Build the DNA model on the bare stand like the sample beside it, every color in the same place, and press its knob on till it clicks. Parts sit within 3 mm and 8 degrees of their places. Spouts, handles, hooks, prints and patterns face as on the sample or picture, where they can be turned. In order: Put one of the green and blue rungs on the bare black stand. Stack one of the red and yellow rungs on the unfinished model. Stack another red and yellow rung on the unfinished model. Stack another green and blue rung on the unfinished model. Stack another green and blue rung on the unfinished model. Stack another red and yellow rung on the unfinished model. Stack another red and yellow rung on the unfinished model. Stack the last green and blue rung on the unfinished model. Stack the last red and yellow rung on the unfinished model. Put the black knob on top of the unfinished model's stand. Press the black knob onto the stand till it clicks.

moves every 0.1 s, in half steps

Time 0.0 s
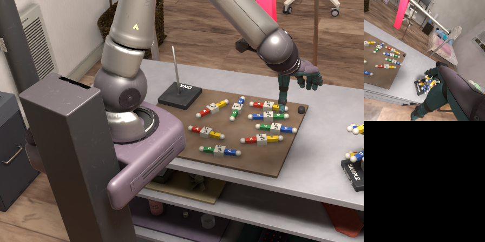C538 R545714531500600500561500579096t515488623i521606624m504606625r487607622l472604602e478593514

R499498497
hold
Ri501500500r500489501l500498501
R498500499i502500500m501500500r500458494l502476507
Rm502500500r502436467l506446496
R498500499m502500500r503447447l507438468
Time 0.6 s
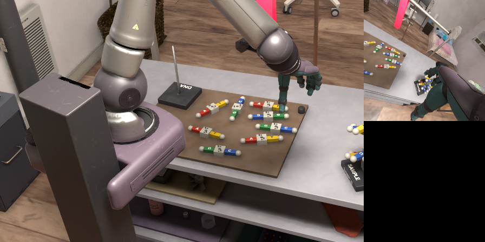C538 R545714531500600500561500579096t515488623i523605624m505606625r488565615l474579609e478593514

Ri501500500r502475452l504460454
hold
Rl501500485
Rr500500498l501500497
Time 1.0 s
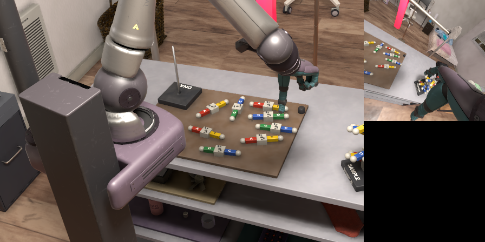C538 R545714531500600500561500579096t515488623i524605624m506606625r490540567l478539564e478593514

R499504497l501500498
R499518497e500518500
R499536497l500500498e500536500
R498554499l500500498e504554501
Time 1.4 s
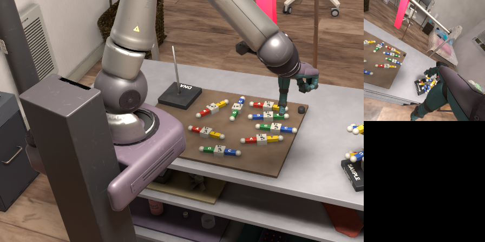C538 R545717531500600500561500579096t515488623i524605624m506606625r490540567l479539562e479595514

R498562499e507558503
R498562499e507558503
R498558499e504556500
R498552499e498554499
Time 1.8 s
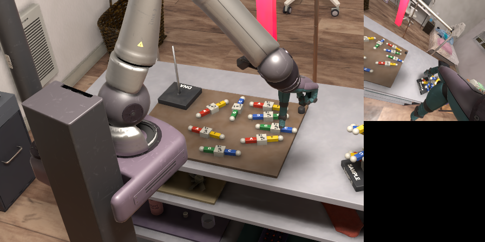C538 R545727531500600500561500579096t515488623i524605624m506606625r490540567l478539560e480604514

R499544497e493552497
R499530497e488540498
hold
hold
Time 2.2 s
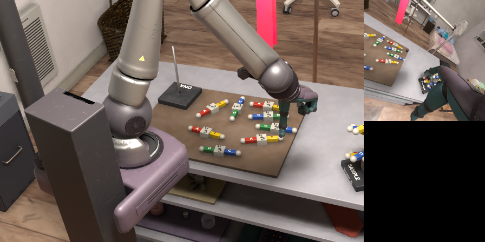C538 R545733531500600500561500579096t515488623i524605624m506606625r490540567l478539560e478611514

hold
hold
B500501501
B502508505
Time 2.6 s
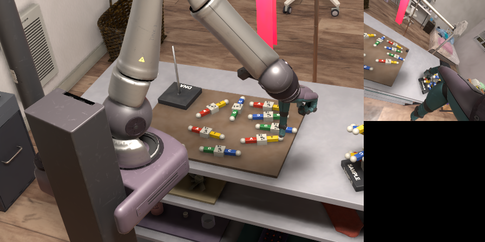C538 R545733531500600500561500579096t515488623i524605624m506606625r490540567l478539560e478611514

R498500499 B504521512
B506536520
B507548527
B509557532
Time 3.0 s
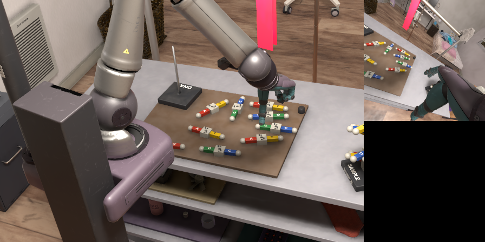C538 R531733550500600500556500583096t515488623i524605624m506606625r490540567l478539560e468611525

B510561535
B510562536
B509560535
B508554531
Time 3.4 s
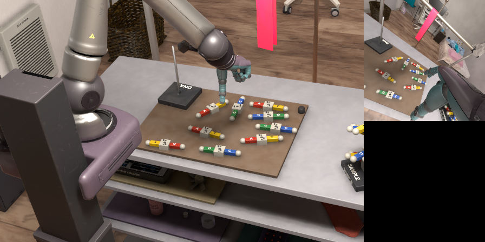C538 R506733578500600500547500588096t515488623i524605624m506606625r490540567l478539560e446612547

B507545526
B505532519
B503518511
hold
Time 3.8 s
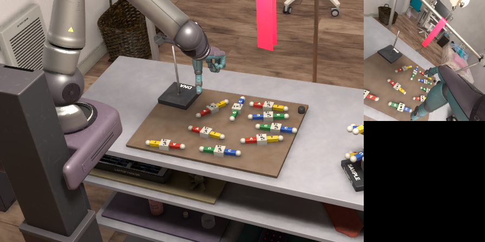C538 R492733590500600500543500590096t515488623i524605624m506606625r490540567l478539560e432612558

hold
hold
hold
hold
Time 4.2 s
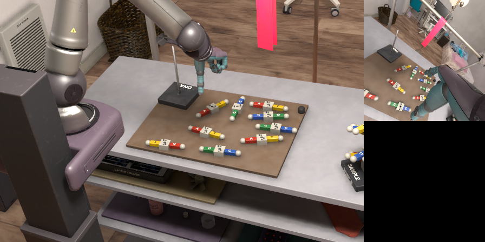C538 R493733589500600500543500590096t515488623i524605624m506606625r490540567l478539560e432612558

hold
hold
hold
R509520516501516503500t500504501i500494501m500495500
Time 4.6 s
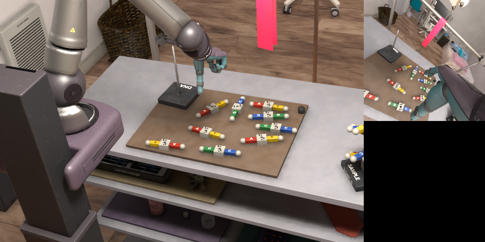C538 R493733589500600500543500590096t515488623i524605624m506606625r490540567l478539560e432612558

R518540537504530506500t500512501i500485501m500488500
R526556550505544508500t500511501i500486501m500488500
R528558555505548508500t500513500i500489500m500488500
R526556550506550507500t500512500i500489500m500488500
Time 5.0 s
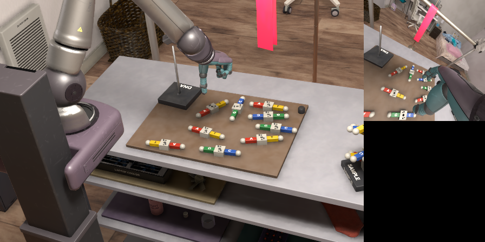C538 R497742597495600503563501578073t515502624i524589626m506592625r490540567l478539560e437616564

R525552548506548507500t500513500i500489500m500488500
R522550544509548505500t500514500i500489500m500488500
R522548544509548505500t500501500i500501500m500499500
R522548543509550505500t500511499i500496499m500495499r500501498l501500498
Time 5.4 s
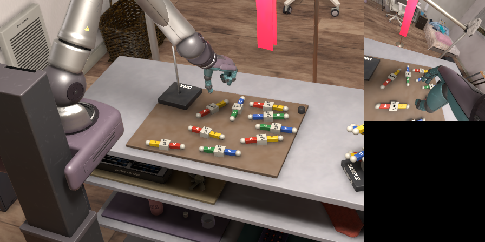C538 R501750605493599509582500558052t515513624i524580626m506581625r490540567l478539560e441622573

R522546543509550504500t500502500i500496500m500495500r500500499l501500499
R521546542509550504500t500504500i500495500m500495500
R521546542509548504500i500499500m500499500r500500501
R521546542510548502500t501516497i499493498m500494498r500500499l500500499
